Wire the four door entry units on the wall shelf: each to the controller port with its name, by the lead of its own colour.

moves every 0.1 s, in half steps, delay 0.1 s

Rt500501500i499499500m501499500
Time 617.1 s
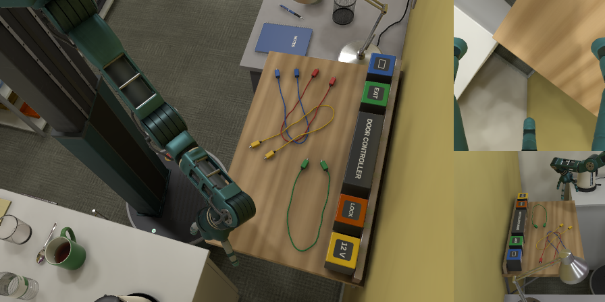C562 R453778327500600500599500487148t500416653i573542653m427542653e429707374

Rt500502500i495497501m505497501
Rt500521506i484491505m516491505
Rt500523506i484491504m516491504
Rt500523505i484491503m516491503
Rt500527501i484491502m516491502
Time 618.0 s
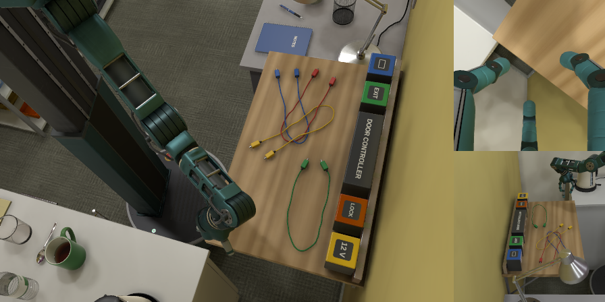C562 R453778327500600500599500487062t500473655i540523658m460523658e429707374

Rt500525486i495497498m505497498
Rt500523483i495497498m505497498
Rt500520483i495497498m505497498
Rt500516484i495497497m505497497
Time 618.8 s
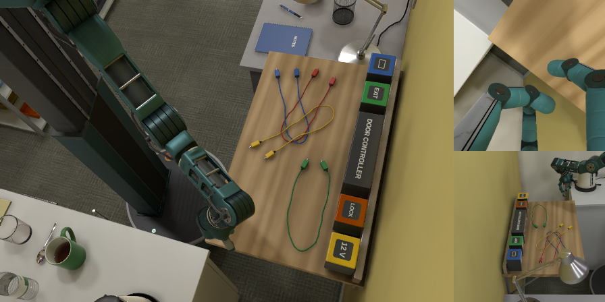C562 R455779329506600502600494492045t500526615i529517653m471517653e427713378

R518514544506474477500t500501495
R514510548506474477500
R513506553508474476500t500500496
R514504556508474476500t500500496
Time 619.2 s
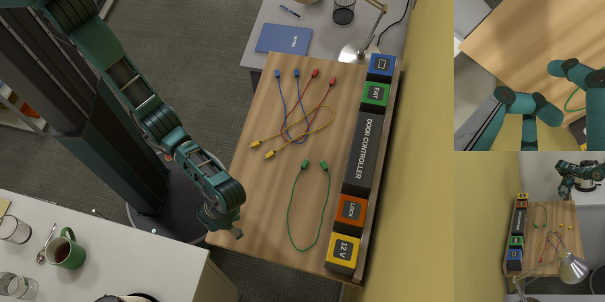C562 R459782339521597509597478511046t500528608i529517653m471517653e420723387

R514500558508474476500t500500496
R513498561508474476500t500500497
R511496563508476476500
R511494565510476476500
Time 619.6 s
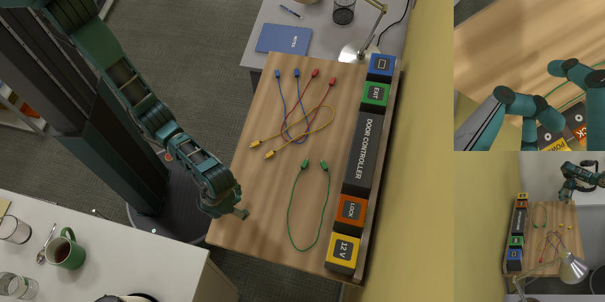C562 R462782352535591520588460527046t500528603i529517653m471517653e413730396

R512490567510474476500t500501500
R512488569510474476500t500501501
R512490569510474476500t500501502
R512490567510474476500
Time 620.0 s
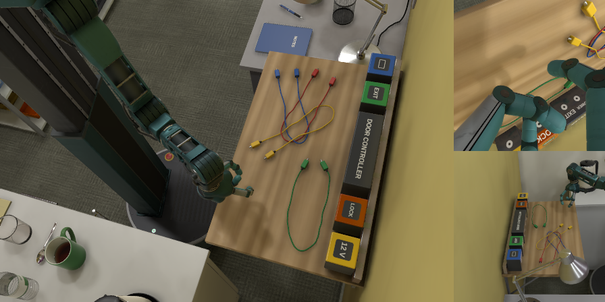C562 R465779367545582534573444539047t500529604i529517653m471517653e407735403

R512488567510474476500t500500502
R512488567510476478500
R510490559509478480500
R508492547507482483500
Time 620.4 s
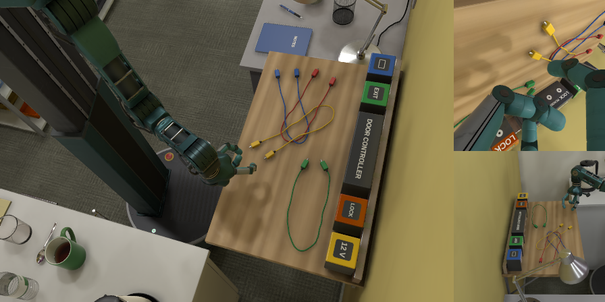C562 R467777380550573547557432546047t500529606i529517653m471517653e404737408

R505494530504490489500
R502498514
R500500502
hold
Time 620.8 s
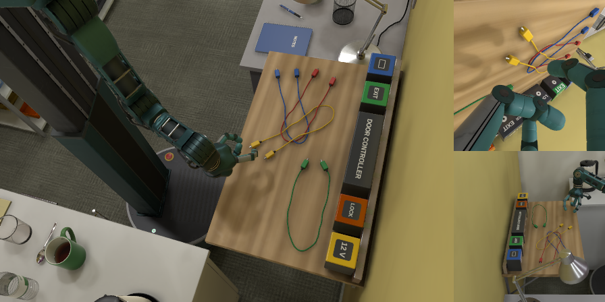C562 R468775388552567553547426548047t500529606i529517653m471517653e401738411

hold
hold
B501500500
B509500499
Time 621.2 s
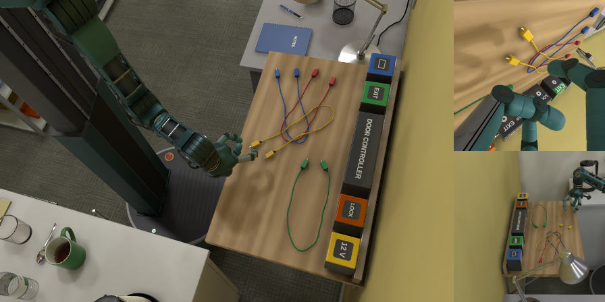C562 R468775388552567553547426548047t500529606i529517653m471517653e401738411

B523500498
B538500497
B550500496
B557500495
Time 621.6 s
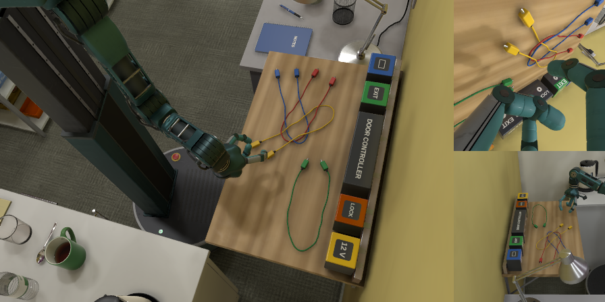C562 R481775385553567553547426548047t500529606i529517653m471517653e415738409

B559500495
R500500500500498500500 B556500495
B549500495
B537500496
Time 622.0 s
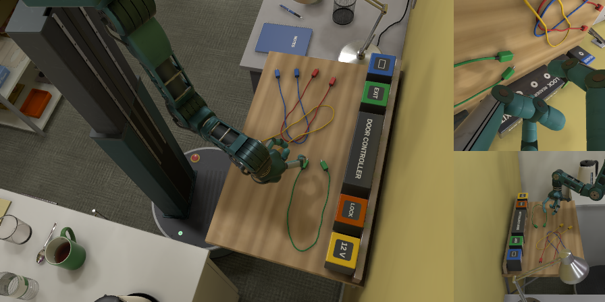C562 R504776380552567553547426547047t500529606i529517653m471517653e434738406

B523500498
hold
hold
hold
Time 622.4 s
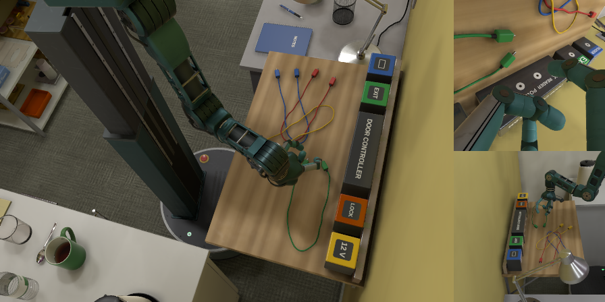C562 R512776378553567552548426547047t500529606i529517653m471517653e445738404

hold
hold
hold
R514508497496490501500
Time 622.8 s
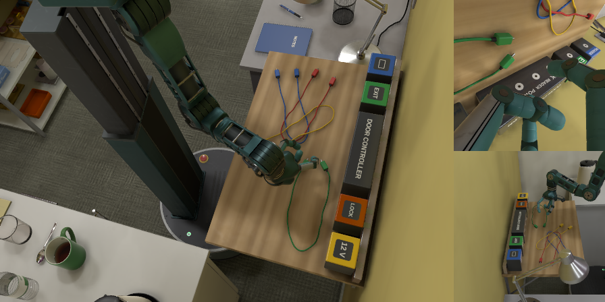C562 R511775379553567552547426547047t500529606i529517653m471517653e445738404

R520514496490478500500
R527518495487472498500
R534524495487470498500
R540528494485470497500
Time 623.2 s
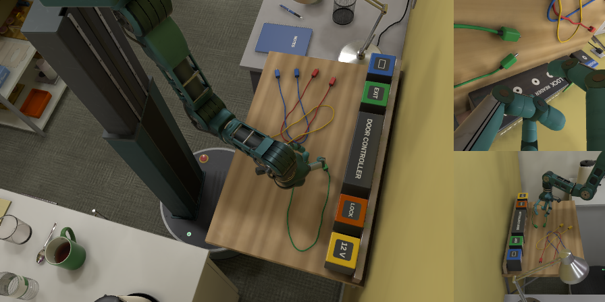C562 R516780378543571556537430561047t500529606i529517653m471517653e450736401

R542530496485468497500
R542528496485468497500
R538526495487470494500
R530522496488472492500
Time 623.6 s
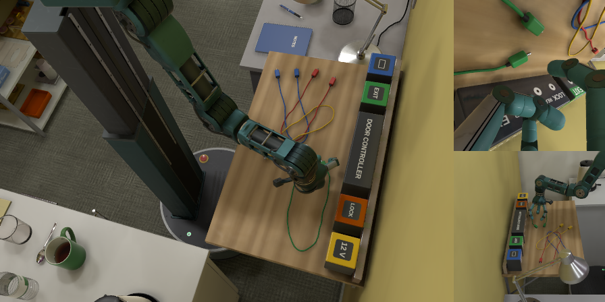C562 R525786377531576557518436574047t500529606i529517653m471517653e458733398

R522516496489476494500
R514508497
R506502499498496498500
hold
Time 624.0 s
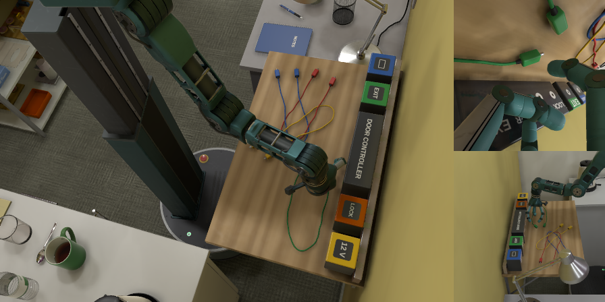C562 R528788376527578557508439579047t500529606i529517653m471517653e461732397

hold
hold
hold
hold
hold
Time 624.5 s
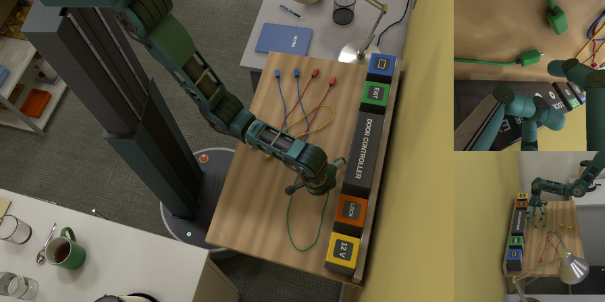C562 R528788376527578557508439579047t500529606i529517653m471517653e461732397

hold
R498500500
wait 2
R501516506
R502534512500498500500
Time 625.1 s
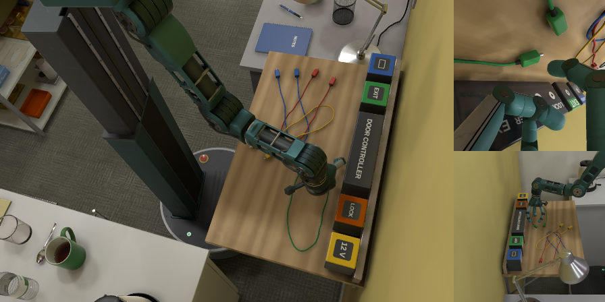C562 R528788376527578557508439579047t500529606i529517653m471517653e460732397

R500542510500496500500
R501540504
R500524502
R500508500
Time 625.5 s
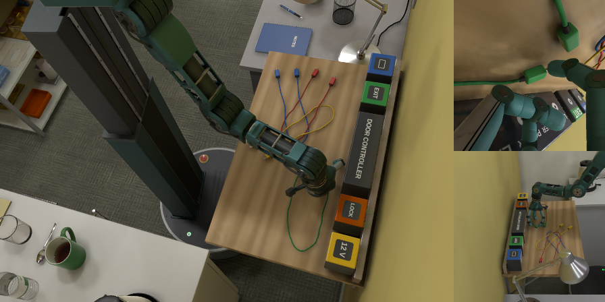C562 R528797378526577558506439579047t500529606i529517653m471517653e461732397

hold
Ri499500500
Ri501501500m508495500
Rm507496501
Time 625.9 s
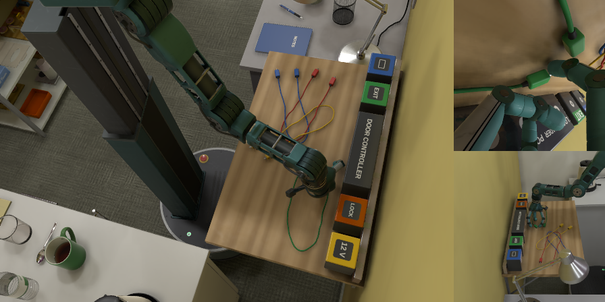C562 R528797378526577558506439579046t500529606i529517653m473516653e461732397

Ri494496502m510494499
Rm511494497
Rm512493496
Rm511494496
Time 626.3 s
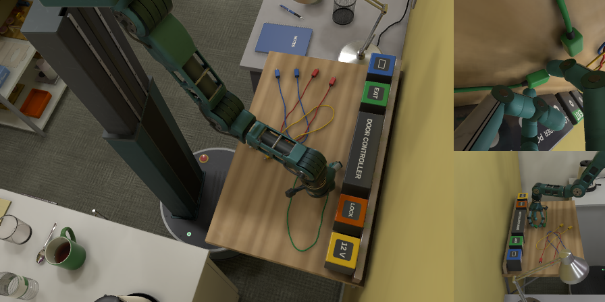C562 R527797378526577558506439579036t500529606i527516655m484509651e461732397

Rm510494496
Rm510494496
Rm510494496
Rm509495495
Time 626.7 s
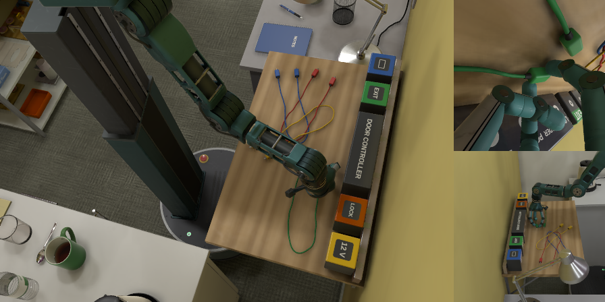C562 R528797378526577558506439579026t500529606i527516655m497502646e461731397

Rm510494495
Rm510494494
Rm508495495
Rm503498497
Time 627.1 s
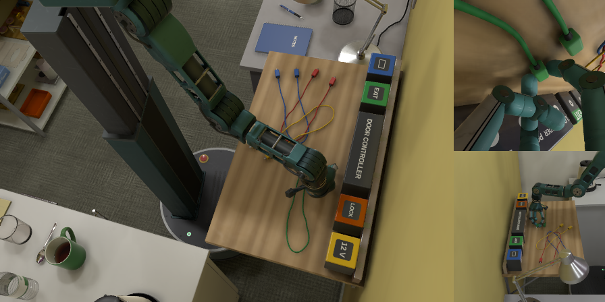C562 R528797378526577558506439579030t500529606i527516655m508496641e461731397

Rm497502501
Rm491505505
Rt500500497m490506505
Rm490506506
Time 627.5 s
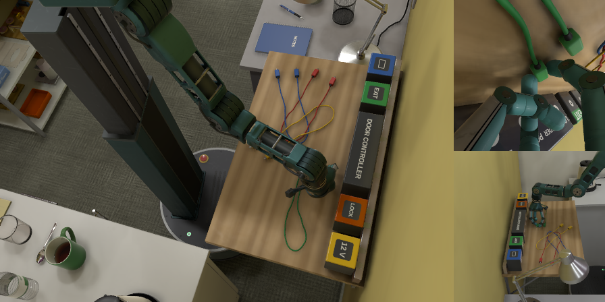C562 R528797378526577558506439579025t500529605i527516655m502499644e461731397

Rm496503503
Rm502499500
Rm505497498
Rt500500501
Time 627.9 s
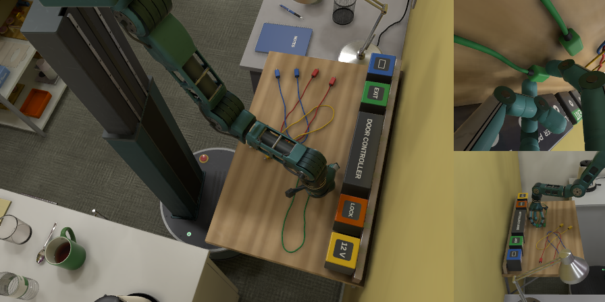C562 R527797378526577558506439579025t500529603i527516655m499501646e461731397

Rt500500502m504498498
Rt500500502m504498497
Rt500500502m504498496
Rt500500501m503498496
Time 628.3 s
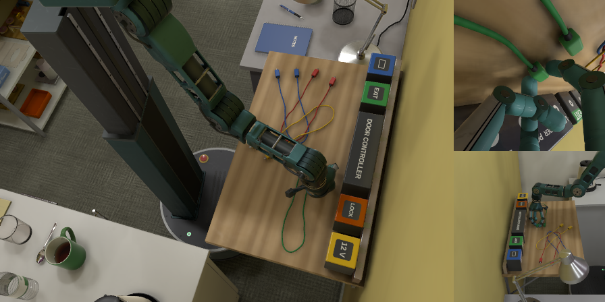C562 R527797378526577558506439579026t500529606i527516655m504498643e461731397

Rt500500498
Rm499501500
Rm496502504
Rm494503506
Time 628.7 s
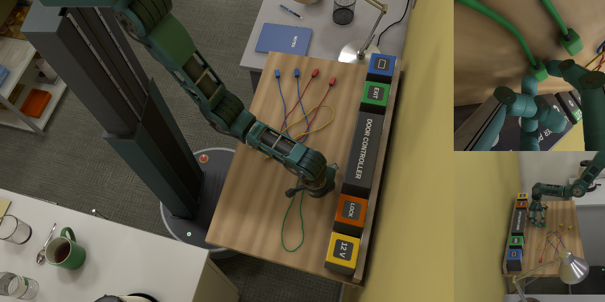C562 R527797378526577558506439579026t500529604i527516655m503498642e461731397

Rm495503505
Rt500500501m499501501
Rm502499498
Rt500500502
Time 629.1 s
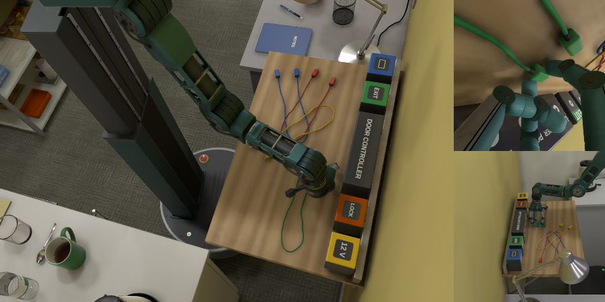C562 R527797378526577558506439579024t500529604i527516655m500500646e461731397

Rt500500502m502499498
hold
hold
Rt500500498
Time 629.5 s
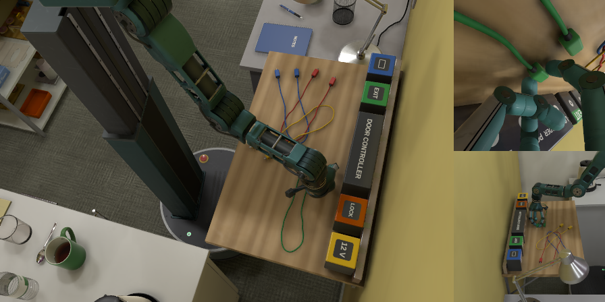C562 R527797378526577558506439579024t500529606i527516655m501499644e461731397

Ri506504498m489507506
Rm491505504
Ri506504498m491505503
Ri506503497m491505502
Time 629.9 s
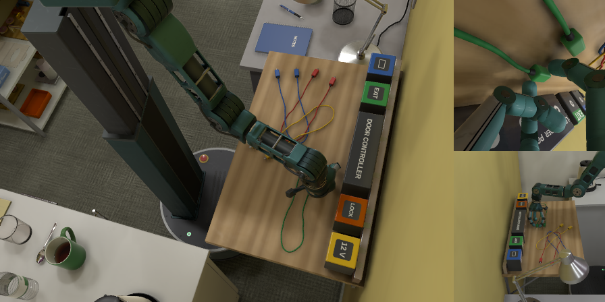C562 R528797378526577558506439579032t500529604i531518653m493504648e461732397

Rt500500501i502501497m491505502
Rt500500502i498499499m490506503
Ri496498501m490506502
Ri496498502m490506502
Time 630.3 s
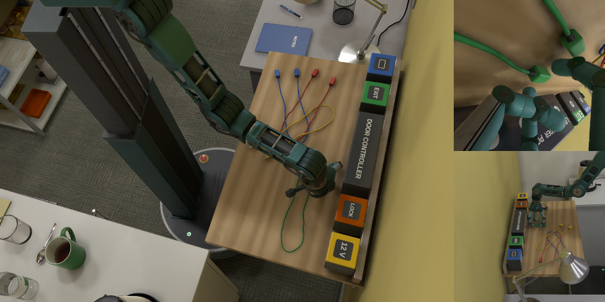C562 R528797378526578558506439579041t500529606i532519651m483510651e461732397

Rm490506501
hold
Ri498499500
Ri497498500
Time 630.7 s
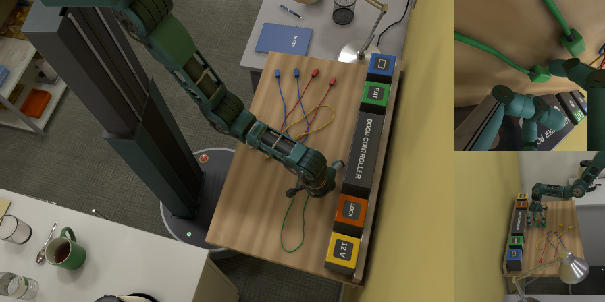C562 R528797378526577558506439579047t500529606i529517653m471516652e461732397

Ri496498500
Ri496498500
R500502500500502502500
R496502499501510506500
R492502500502518512500i499499499
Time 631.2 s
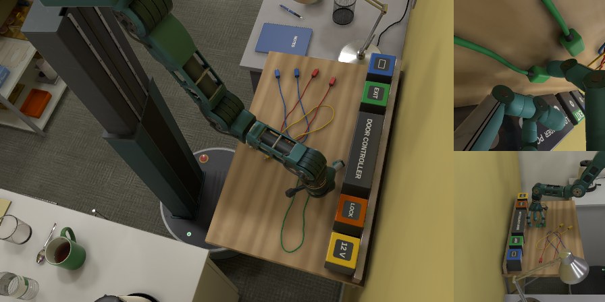C562 R528797378526578557508439579046t500529606i527516653m471517652e461732397

R487504498503524514500i501500498
R487502498505524515500i503502499
R487502498507524515500i503501500
R489500498505522513500i502501501
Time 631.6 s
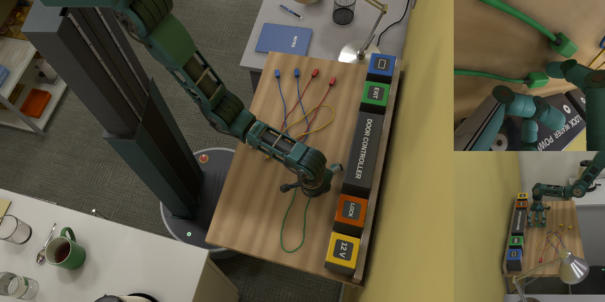C562 R525798378528579555528438574046t500529606i528516651m471517652e461731397

R494500499504514509500
R498500500i500500501
hold
hold
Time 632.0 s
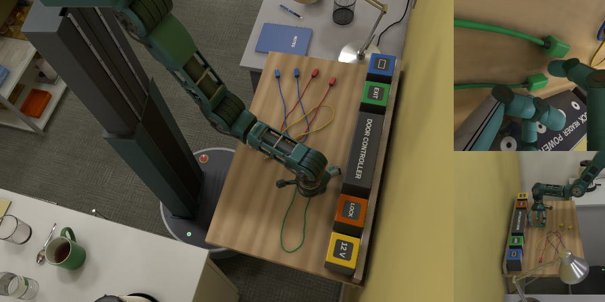C562 R524798377528579555537438570047t500529606i529517652m471517652e462731397

Ri491495500m508495500
Ri493496501m507496501
Ri490494498m509495499
Ri489493497m511494498
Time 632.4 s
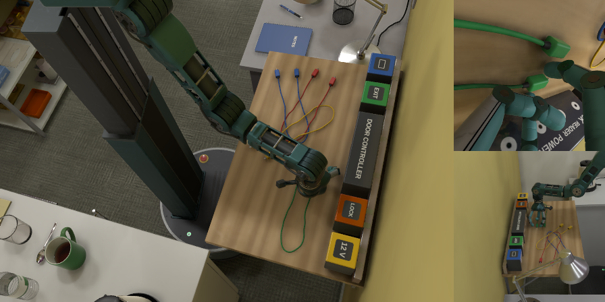C562 R524798377528579555537438570038t500529606i523513653m477513653e462731396

Ri487493495m512493496
Ri488493495m512493496
Ri488493495m512493495
Ri489493494m512493494
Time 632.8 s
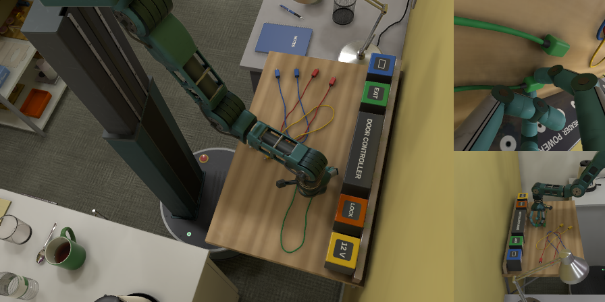C562 R524797377528579555537438570024t500529606i513507650m485509651e462731396

Ri489494495
hold
hold
R498494500500510500500
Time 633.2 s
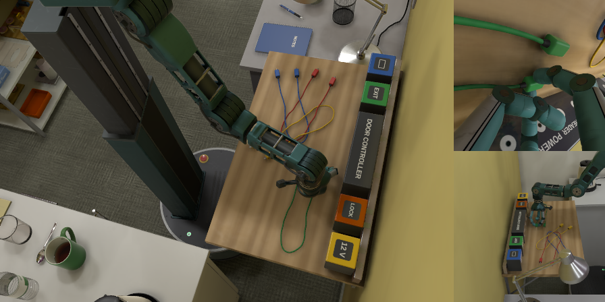C562 R524797377528579555537438570024t500529606i513507650m486508651e462731396

R496484501500520500500i489494494
R495480503500528500500t500500499
R495482505500532500500
R495482505500536500500
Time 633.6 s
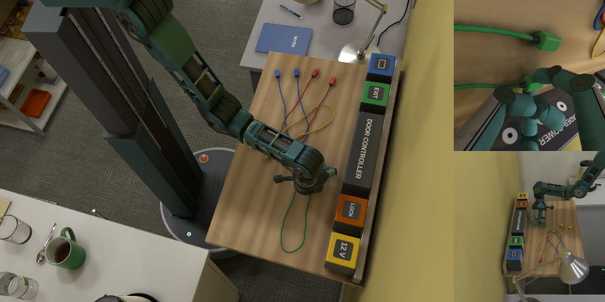C562 R524795377535579551545438564023t500529606i512507651m486508651e458733399

R496480503500536500500
R496480503500536500500
R496482501502536500500
R493482497502536500500
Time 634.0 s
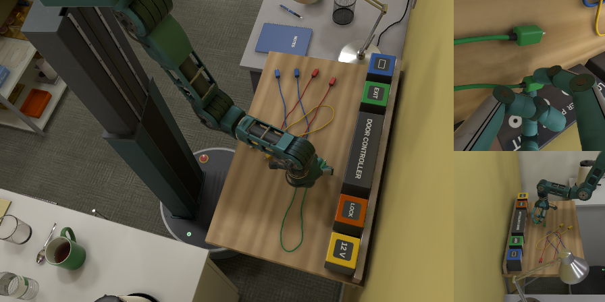C562 R523791378547579539561439550023t500529605i512507651m486508651e453736403

R493482493500536500500
R492488489500536500500
R493494485500534500500
R499500484500534500500
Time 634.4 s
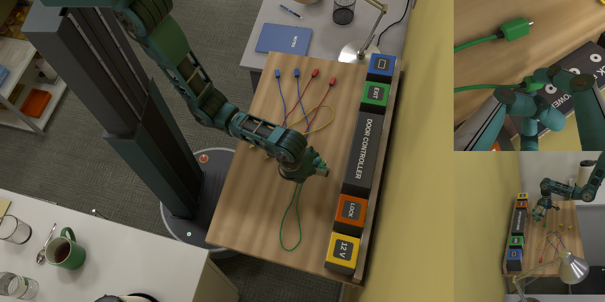C562 R522787376557579523573438529023t500529605i512507651m486508651e448738406

R505502485500536500500
R510504488500536498500
R513506491500536498500
R515506493500536500500
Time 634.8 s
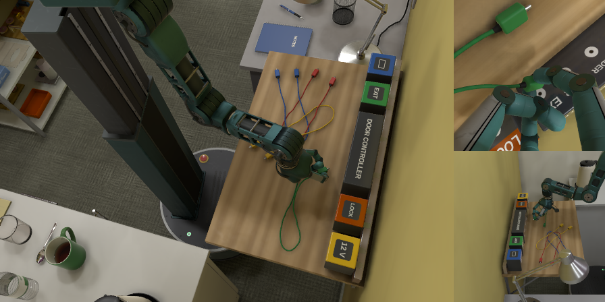C562 R523788372562578507578438509023t500529605i512507651m486508651e447738407

R517506495500536500500
R518504496500536500500
R516504499500536500500
R516502499500536500500
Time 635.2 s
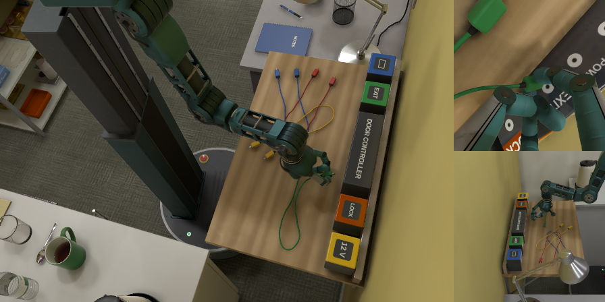C562 R526789371562578492578438491023t500529605i512507651m486508651e448738408

R516502499500536498500
R516502499500532498500
R516500499502528500500
R512500500502516500500
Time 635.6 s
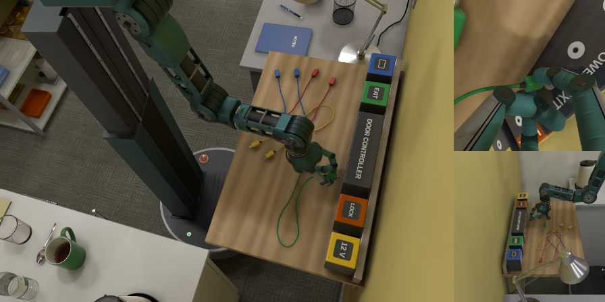C562 R530789370557578475572437469023t500529605i512507651m486508651e451737409

R504500499
hold
hold
R502498500500504502500
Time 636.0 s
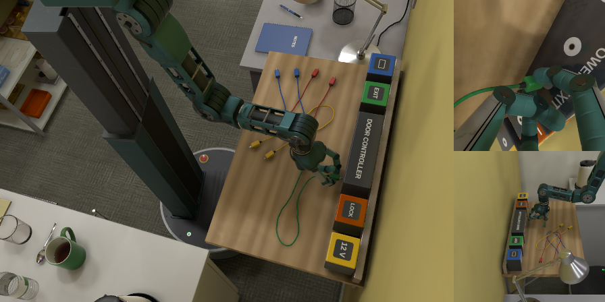C562 R531789370556578473570438466023t500529605i512507651m486508651e452737409

R504498497501508504500
R504498497
R504500499500502502500
R506500499
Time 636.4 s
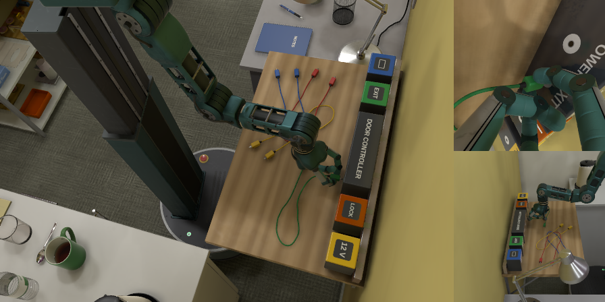C562 R531789369554579471570439463023t500529605i512507651m486508651e454737408

R508500498
R513498495
R517498493
R517500493
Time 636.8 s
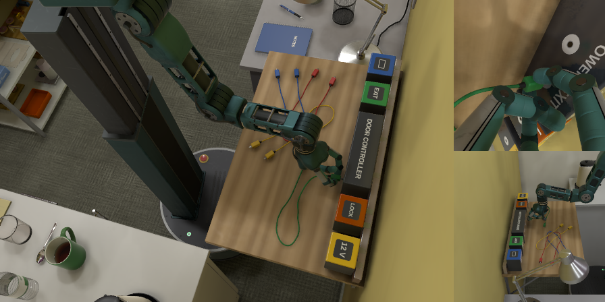C562 R532789369553580471570439463023t500529605i512507650m486508651e456736407

Rt500500499
R509500494t500500498
Rt500500499
hold
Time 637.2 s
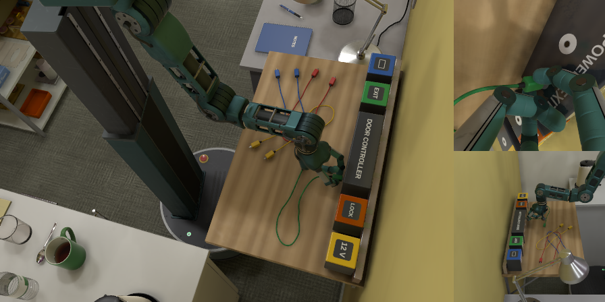C562 R533789369553580471570439463023t500529604i512507650m486508651e456736407

Rt500500501
hold
R505502497
R504502497
hold
R504502499
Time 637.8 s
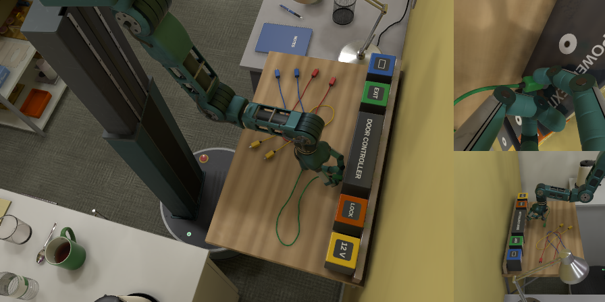C562 R533789369554579471570439463023t500529605i512507650m486508651e455736407

hold
hold
Rt500499499i506503499m494503499
Ri506504499
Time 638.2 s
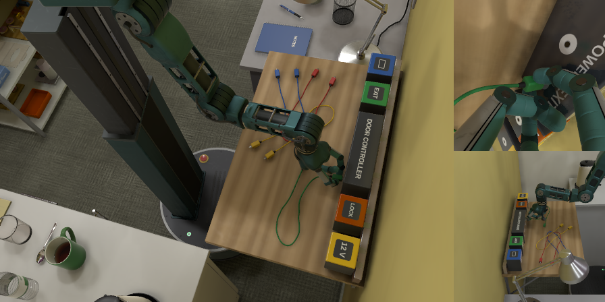C562 R533789369554579471570439463023t500529605i512507650m486508651e455736407

Rt500500501i506504499m494504499
Ri507504499m493504499
Rt500501502i510506501m490506501
Ri512507503m492505502
